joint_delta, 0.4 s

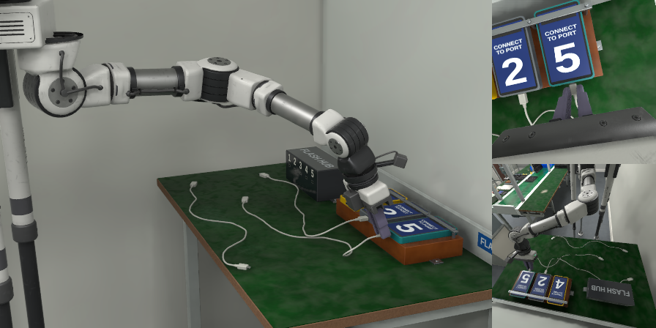R joints -26 88 102 79 111 70 -73, 897 -118 798, 36 8 -93, 23 -97 1, 12. Torso joints 621. Base. Camera 480 -1587 1403, 9 95 -29, 99 -10 -2

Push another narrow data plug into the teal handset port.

R504498502487510490503488 B500500500
